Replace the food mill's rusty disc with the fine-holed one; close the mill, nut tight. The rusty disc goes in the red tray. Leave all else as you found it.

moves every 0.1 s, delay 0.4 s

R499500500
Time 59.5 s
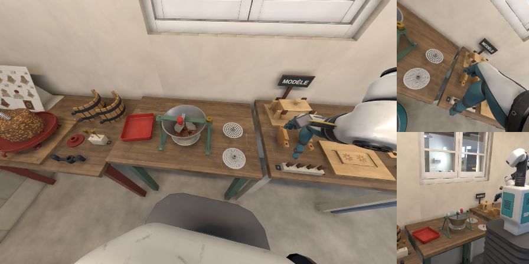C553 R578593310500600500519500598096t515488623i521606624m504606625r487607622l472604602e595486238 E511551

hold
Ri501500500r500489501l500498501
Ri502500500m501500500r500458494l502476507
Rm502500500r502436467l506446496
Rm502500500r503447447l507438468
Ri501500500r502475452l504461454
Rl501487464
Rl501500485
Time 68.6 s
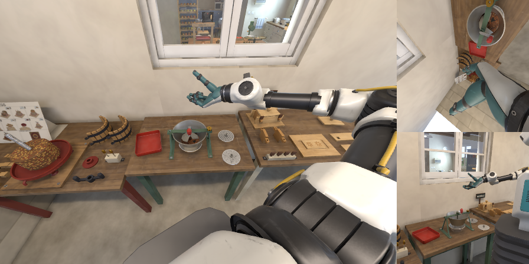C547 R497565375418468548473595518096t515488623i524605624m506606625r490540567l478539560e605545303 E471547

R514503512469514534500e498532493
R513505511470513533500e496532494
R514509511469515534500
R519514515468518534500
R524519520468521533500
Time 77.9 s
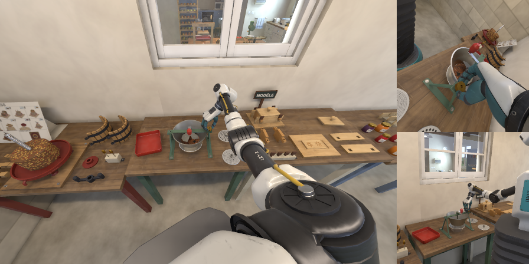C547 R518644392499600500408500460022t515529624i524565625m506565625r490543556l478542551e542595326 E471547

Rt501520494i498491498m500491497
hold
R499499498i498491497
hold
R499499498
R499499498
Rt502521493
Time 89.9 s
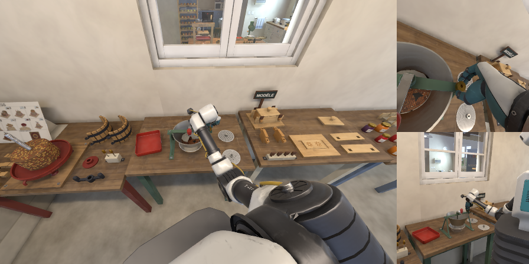C547 R518644392500600500524500597022t516529624i524566625m506566625r491540560l479540555e533624297 E471547

R499499500499446501500r499501499l500501499
R500499500499447501500
R499499500500449501500
R499499500500450500500r500502499
R499499499500453500500
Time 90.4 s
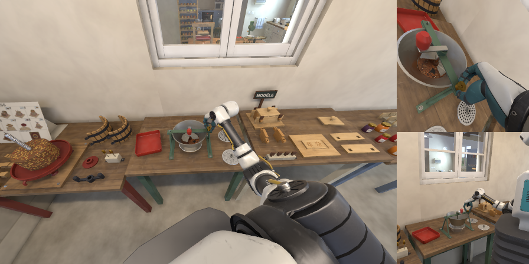C547 R518644392501600501438500579022t515530624i524566625m506566625r491541557l479541552e557619301 E471547

R499499499500461500500
R499499499500469500500
R499499499501473500500
R499499499501475500500
R499499498500483500500
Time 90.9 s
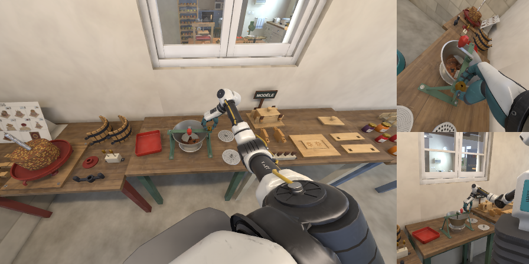C547 R518644392500600500400500499022t516530624i524566625m506566625r490543556l478541551e551605318 E471547

hold
hold
hold
Rt500512497i499494499m500494498
R499499498500501499500t500501500i500499500m500499500
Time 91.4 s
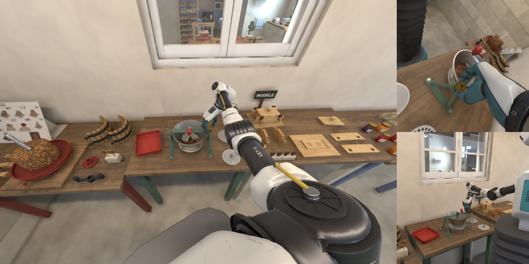C547 R518644392499600500412499453022t516529624i523566625m506565625r490543556l478541551e538590328 E471547

R499499498500502499500t500498500i500502500m500502500
R500500498500505500500t500497500i500504500m500504500
R501500499501515500500t500494500i500507500m500507500r500499502l500499502
R501500499501525500500t500494499i500505500r500498504
R500500498500529500500t500496500i500502500m500503500r500499503l500498505
R500500498500536500500t499499500r500499506l500499504
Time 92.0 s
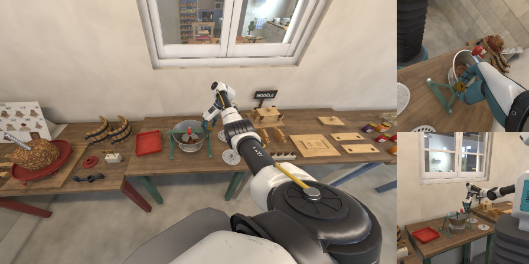C547 R518644392500600500412500453025t516527625i524566625m506566626r490543556l478541551e537590329 E471547

R499500498500544500500r500499505
R499500497500548501500r500500504
R499499498500550501500r500500502l501500502
R499500498500551501500r500500502
R498500499501552500500
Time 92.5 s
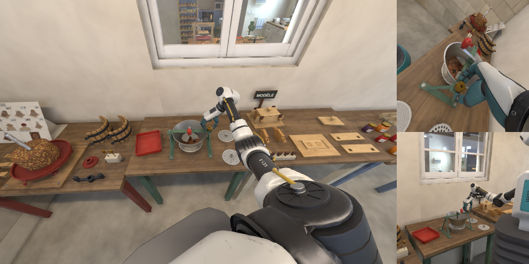C547 R518644392501600500400501497037t516521624i524572625m506572625r490541560l478539556e551604318 E471547

R498500499500554500500l500500501
R498500499500554500500r500500501l500500501
R498500499500555500500
R498500500500556499500
R498500500499557499500
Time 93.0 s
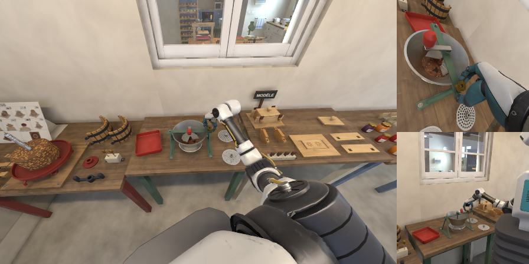C547 R518644392500600500437500577036t515521625i524572625m506572625r490540565l479540558e558618302 E471547

R497500499499556499500
R498500499499557499500
R498500500499557499500
R498500500499557499500
R498499499499554499500
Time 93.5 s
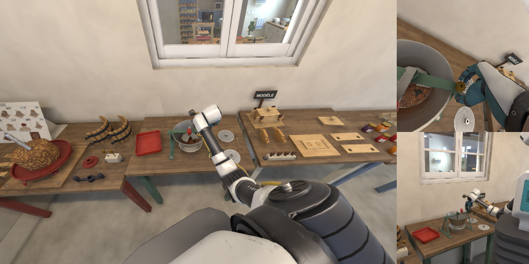C547 R518644392499600500532500595036t515521625i524572625m506572625r490540566l479539559e534625297 E471547

R498499499499549499500
R499498499499535500500
R500498499500517500500
hold
hold
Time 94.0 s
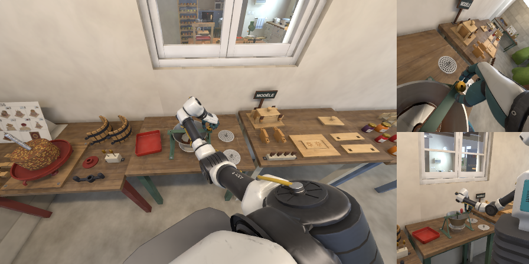C547 R518644392500600501598500522036t515521625i524572625m506572625r490540566l479539559e515610310 E471547

Rt500502500i500499500m500498500
Rt500506500i500495500m500495500
R499500499500499500500m500495500
Rt500505500i500495500m500495500
R499500499500498500500t500505500i500495500m500494500
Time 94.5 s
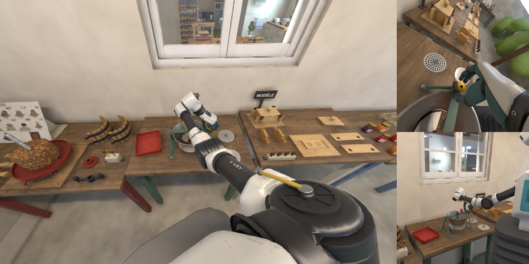C547 R518644392500600500599500490036t515521625i524572625m506572625r490540566l479539559e512601317 E471547

R499500499500496500500t500505500i500499500m500499500
R499500498500492500500t500505499i500497499m500497499
R499500498500478500500t501514496i499493498m500493497r500500497l500500498
R499500499500463500500t502521492i498488496m499488495
R500500498501452500500t502523492i498487496m499488495l501500497
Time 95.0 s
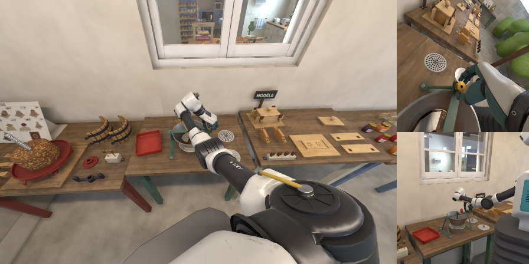C547 R518644392500600500600500491026t515527625i524567626m506567626r490540566l479539559e512601316 E471547

R500499498501446500500t501523492i498486496m499486495r500500497
R500499498500443500500m500487495l501501498
R500499499500443500500r500500497l500500498
R500499499501443500500r500500497l500500498
R500499499501443500500
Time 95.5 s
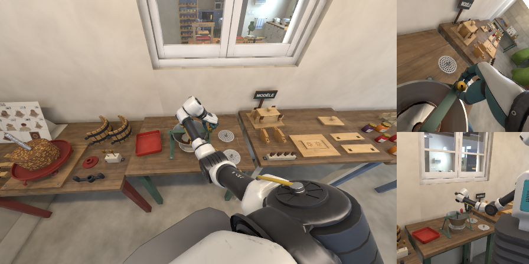C547 R518644392500600500591501540022t516530624i524566625m506566625r490540563l479539557e517614307 E471547

R500499499500445500500m500488495r500501497l500501498
R500499499500445500500
R500499499500445501500
R500499499500446501500r499501498l500501498
R500499499499447501500
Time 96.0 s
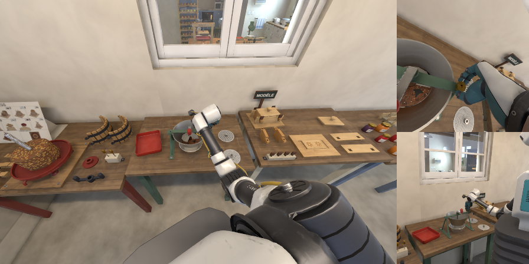C547 R518644392500600500512500599021t516529624i524566625m506565625r490540559l479540554e539625297 E471547

R500499499499448500500
R500499500499448500500
R500499500499450501500
R500499500500453501500
R499499499500462500500
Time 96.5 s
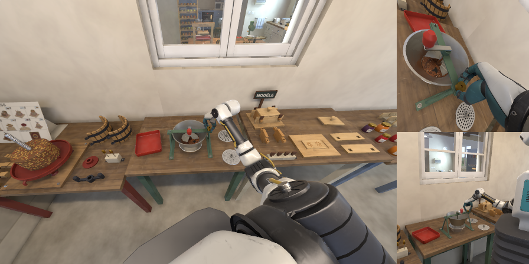C547 R518644392501600501430500571021t515529624i524565625m506565625r490542557l478541552e559616304 E471547

R499499499500470500500
R499499500500473500500
R499499499501475500500
R499499499501485500500
Rt500524491r500501500
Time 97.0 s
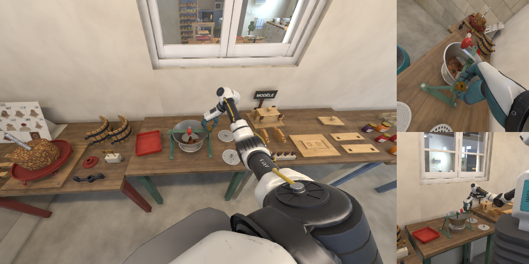C547 R518644392500600500401500490021t515529624i524565625m506565625r490542556l478542551e548601321 E471547

hold
hold
Rt500517495i499491498m500492497
R499499499500501500500t500505499i500497499m500498499
R499499499500502500500t500499500i500501500m500501500
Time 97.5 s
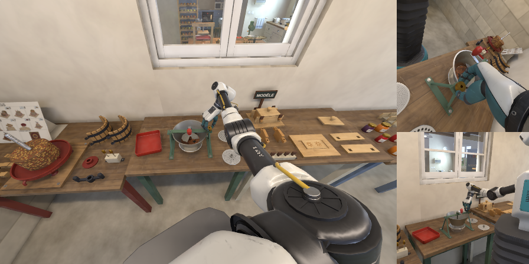C547 R518644392499600500412499453021t516529624i524565625m506565625r490542556l478542551e538589329 E471547

R500499499500503500500t500497500i500504500m500503500
R500499499500505500500t500495500i499506500m500505500r500499500
R500500499500508500500t500493500i499507500m500507500r500500503l501498503
R500501498500518499500t500495500i500504500m500505500r500499504l500498505
R500500498500527500500t500498500i500501500m500502500r500499504l500499504
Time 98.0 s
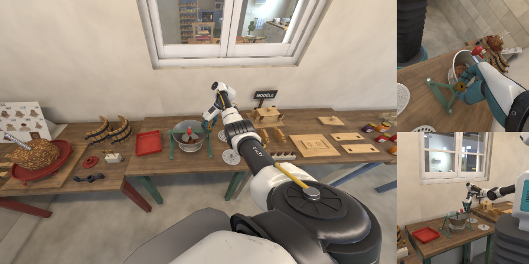C547 R518644392500600500411500454023t515528625i524565625m506565625r490543556l478542551e538590329 E471547

R500500497500532500500r500498506l500500502
R500500498500538500500r500499505l501500502
R499500498500545500500r500499505
R499499498500550501500r500500502l500500502
R498499498501551501500r500500501l500500502
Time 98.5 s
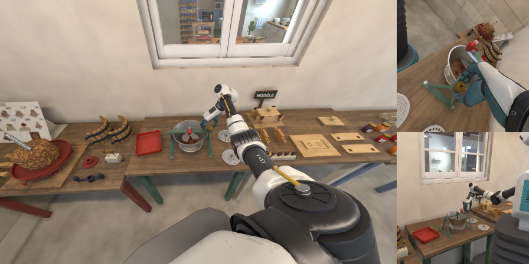C547 R518644392500600500402500479037t515521624i524573625m506573625r490541560l478540555e546600322 E471547

R498499498501552500500
R498500499500553500500
R498500499500554500500l500500501
R498501499500555500500
R498500499500555500500
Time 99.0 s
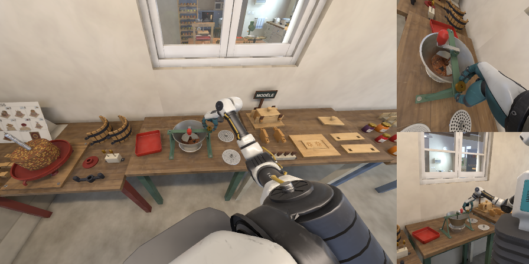C547 R518644392500600500418500557036t515521625i524572625m506572625r490540566l478540558e560614306 E471547

R498500500499555499500
R498500500499556499500
R498500500499557499500
R498500499499558499500
R497500499499558499500
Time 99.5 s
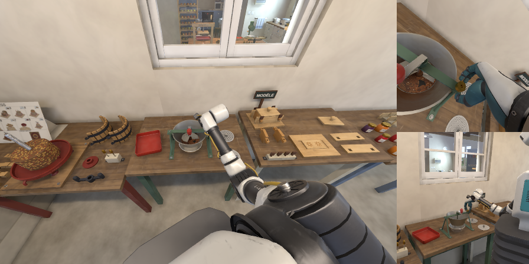C547 R518644392499600501502500600036t515521625i524572625m506572625r490540566l478540559e542625296 E471547

R497499499499553499500
R498498499499533499500
R499498499499513499500
hold
R499499498500500500500
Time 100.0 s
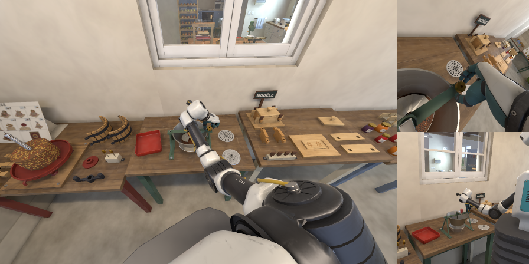C547 R518644392499600501587501549036t515521625i524572625m506572625r490540566l478540559e519617305 E471547

hold
R499500499
Rt500505500i500495500m500495500
R500500499
R500500499500499500500t500505500i500495500m500495500
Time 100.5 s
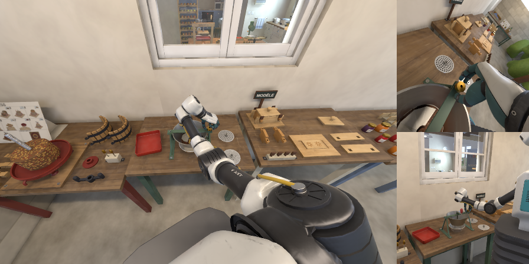C547 R518644392500600500598500521036t515521625i524572625m506572625r490540566l478540559e514610310 E471547

Rt500505500i500495500m500495500
R499500499500498500500t500504500i500497500m500495500
R499500499500495500500t500501500i500499500m500499500
R499500498500489500500t500510497i499495498m500496498r500500499l501500499
R499500498500472500500t501519494i499490497m500492496r500500497l501500498
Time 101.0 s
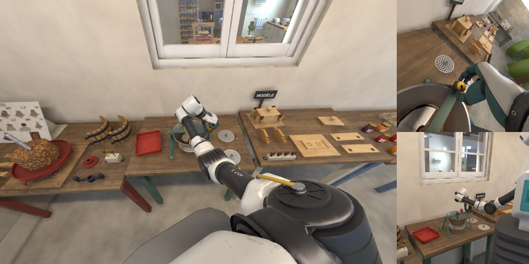C547 R518644392500600500598500522027t515526625i524568626m506568625r490540566l478540559e515610310 E471547

R499500499500454500500t502524492i498487496m500489495
R500500498501445500500t501522492r500500497l501500497
R500499498501443500500t501522492i498487496m500488496r500500497
R500499499500443500500l501500498
R500499499500444500500i498486496r500500497l500500498
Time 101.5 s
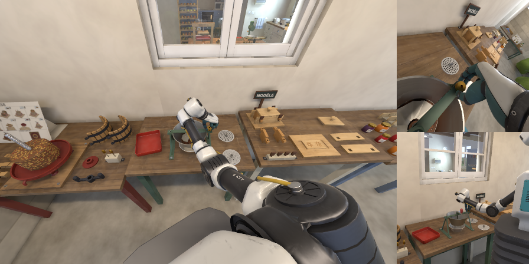C547 R518644392500600499591500542023t516529624i524567625m506566625r490540565l479540558e517614306 E471547

R500499499500444500500
R500499499500445501500r500501497l500500498
R500499499500446501500
R500500499500446501500r500501498l500501498
R500500499499446500500
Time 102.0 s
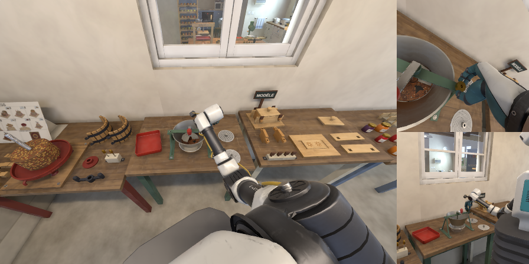C547 R518644392501600500501500600022t516529624i524566625m506565625r490540560l479540554e539625297 E471547

R500499499499448500500
R500499500499449501500r499501499l500501499
R500500500500449500500
R500500500500454500500
R500499499500463500500r500502499
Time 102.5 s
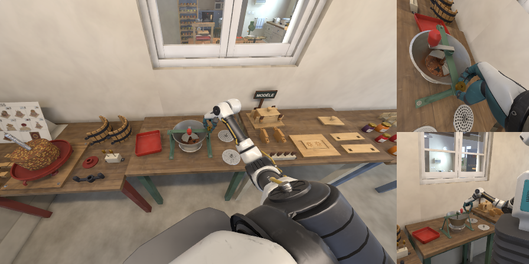C547 R518644392501600500417501556022t516529624i524566625m506565625r490541557l478541552e559616304 E471547

R500499499500470500500
R500500499500473500500
R500499499500475499500
R500499499500484499500
hold
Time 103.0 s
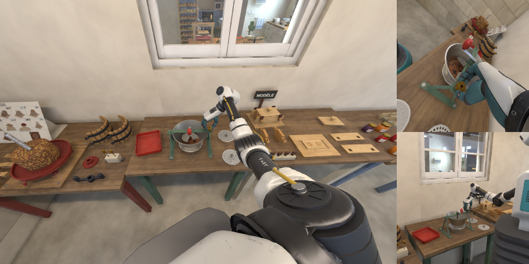C547 R518644392500600500402500480022t516529624i524566625m506565625r490542556l478542551e548601321 E471547

R500499498
hold
hold
Rt500517495i499490497m500492497
R500499498501501500500t500506499i500497499m500497499
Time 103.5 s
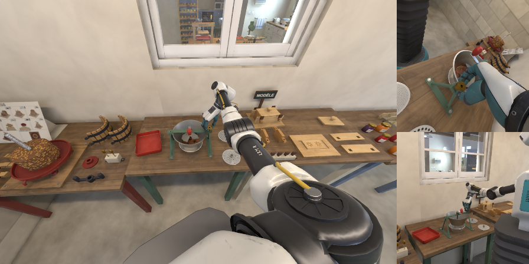C547 R518644392500600500412500452022t516529624i524566625m506565625r490543556l478542551e537588329 E471547

R500499499501503500500t500499500i500501500m500501500
R500500499500507500500t500497500i500503500m500503500
R500500499500516500500t500495500i499505500m500505500
R500500498500525500500t499494500i499506500m500507500r500498503l500499501
R500500497500529500500m500505500r500497504l501498505
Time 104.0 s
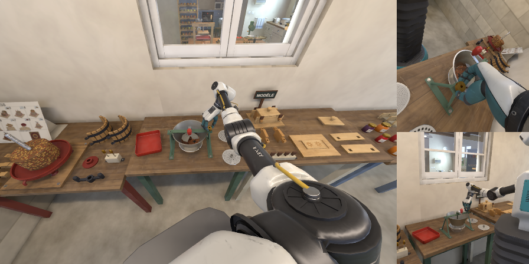C547 R518644392500600500411500453023t516528624i524566625m506565625r490543556l478542551e538589329 E471547

R500500498500533500500i500501500m500502500r500499505l500499504
R499500498500542500500r500499503l500499503
R499500498500549501500r500500502l500500502
R498499497501551501500r500500502
R498499498501551501500r500500502l501500502
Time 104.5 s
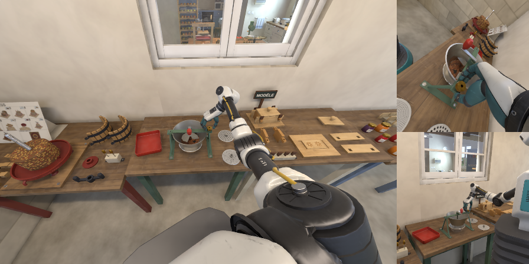C547 R518644392501600500401501484036t516522624i523573626m506573626r490541558l478540553e548601321 E471547

R498499499500553501500r500500502
R498500499500554500500r500500502l500500502
R498500499500554500500r500500502l500500502
R498500499500554500500r500500502
R498500500499555499500
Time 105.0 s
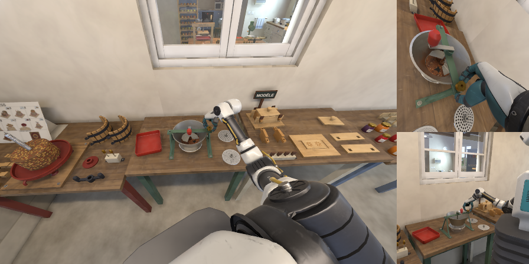C547 R518644392500600500423500564037t515521624i523572626m506572625r490541562l478540557e560616304 E471547

R497500500499557499500
R497500500499557499500
R497500499499557499500
R498500499499557499500
R498500500499557499500
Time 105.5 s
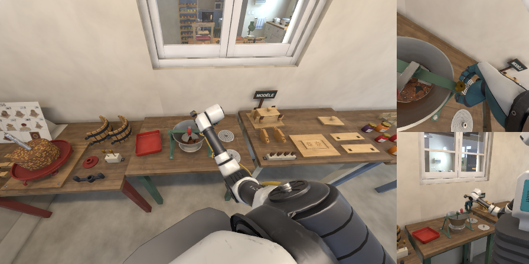C547 R518644392499600500522500598037t515521624i523572626m506572625r490541565l478540559e540625297 E471547

R498499500499541499500
R498498499499518499500
hold
R500499498500500500500
hold
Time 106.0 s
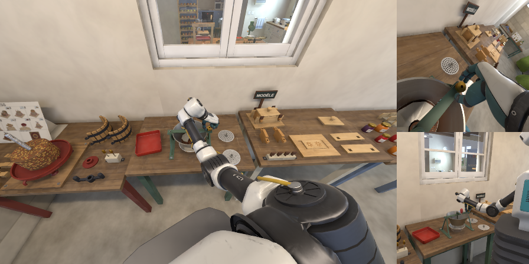C547 R518644392499600501592500540037t515521624i523572626m506572625r490541565l478540559e517614307 E471547

Rt500502500i500497500m500497500
Rt500505500i500495500m500495500
Ri500495500m500495500
R499500498500499500500t500504500i500495500m500495500
R499500498500498500500t500504500i500495500m500495500
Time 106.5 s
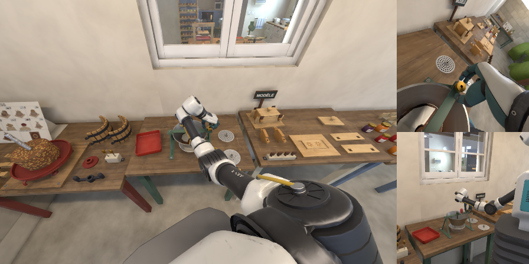C547 R518644392500600500597500525037t515521624i523572626m506572625r490541565l478540559e515611310 E471547

R499500498500497500500i500499500m500499500
R499499499500494500500t500501500i500498499m500498499
R498500499500479500500t500510497i499493498m500494497r500500499l501500499
R499500499500461500500t501518495i499488497m500489496r500500497l501500497
R500500498501449500500t501523492i498486496m500487495
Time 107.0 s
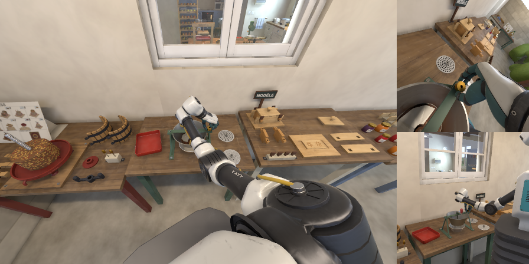C547 R518644392500600500596500527025t516526624i524567626m506566626r490541565l478540559e515611309 E471547

R500499498501444500500r500500497
R500499498500443500500i498486496r500500497l500500498
R500499498500443500500l500500498
R500499498500445500500r500500497l500501498
R500499499500445500500
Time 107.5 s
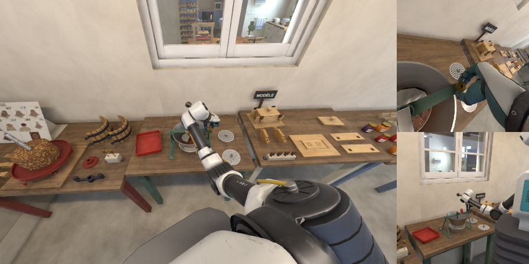C547 R518644392500600500572500570022t516528624i524566626m506565625r490541563l479540557e523620301 E471547

R500499499500445501500r500501497l500501498
R500499498500445501500
R500500499499447500500
R500500499499448500500r500501498l500501498
R500499499499449501500
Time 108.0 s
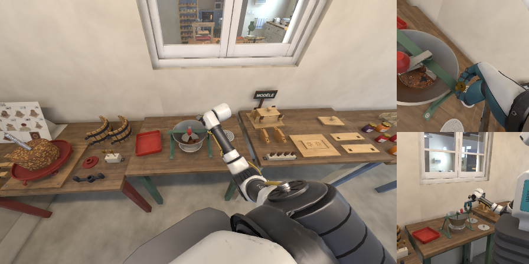C547 R518644392501600500467500595022t516529624i524566626m506565625r490541559l479540554e548624297 E471547

R500499499499450501500
R501499500500451500500
R500499499500459500500
R500499499500468500500
R500499499500472499500
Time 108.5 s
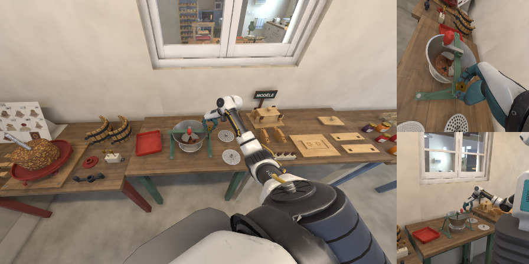C547 R518644392500600500407500537022t515528624i524565626m506565625r490542556l478542551e559611310 E471547

R500499499501474499500
R500499499501482500500
R500499499500492500500
hold
hold
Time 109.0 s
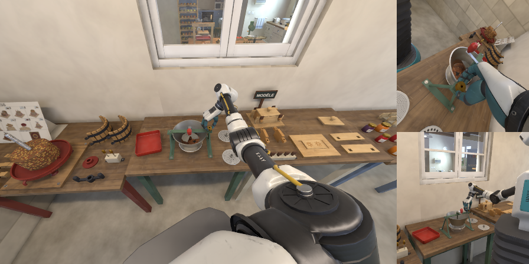C547 R518644392500600500407500463022t516528624i524565626m506565625r490542556l478542551e543596325 E471547

Rt501519494i498488496m500490496r499501500
R500499498500502499500t500508498i499495499m500496499
R500499498500503500500t500499500i500501500m500501500r500499500
R501499499501505500500t500497500i500503500m500503500r501499500
R501500499501514500500t500496500i500505500m500505500
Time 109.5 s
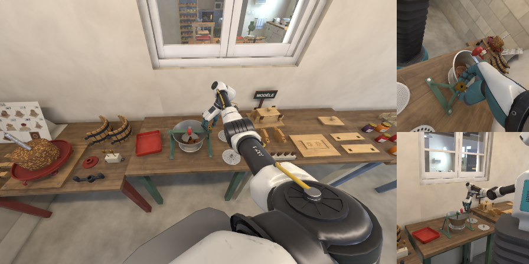C547 R518644392499600500412499452022t516528624i524565626m506565625r490542556l478542551e537588329 E471547

R500500498500524500500t500494500i499506499m500506499r500500503l501498502
R500500498500530500500t499496500i499506499m500505499r500499503l501497503
R500500498500533500500i499503500m500503500r499499507l500498505
R499500498500540501500i500500501
R498500497500547501500i500499500m500499500l500500503
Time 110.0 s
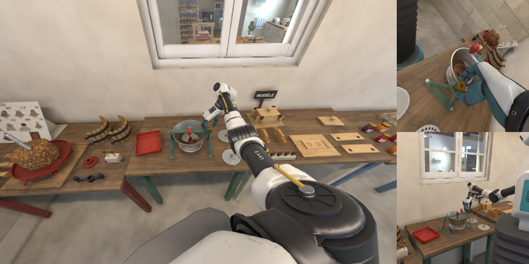C547 R519644392500600500406500467030t516525624i525569626m506569626r491542556l478542551e541594326 E471547

R498499497500550501500m500499500r500500502
R498499498500551500500r500500502l501500502
R498500499500552500500r500500502
R498500499500554500500r500500502l500500502
R498500499500554500500
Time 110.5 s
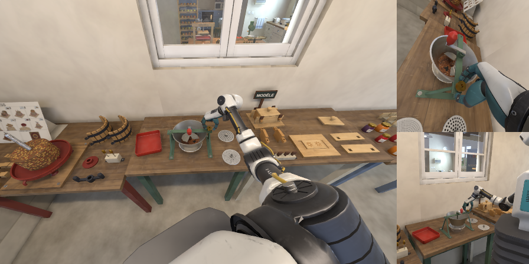C547 R518644392500600500407500538036t515521624i524573625m506573625r490540563l478539557e558610311 E471547

R498500499500554500500l500500501
R498500499500556499500
R498500499499557499500
R497501500499557499500
R497500500499557499500
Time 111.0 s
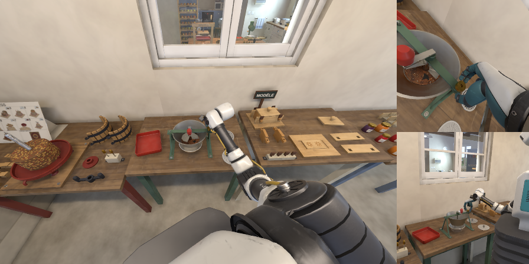C547 R518644392499600500478500598036t515521624i524573625m506572625r490540566l478539559e552623298 E471547

R497500500499557499500
R498500500499557499500
R498499499499543499500
R498498498500520499500
R499499498
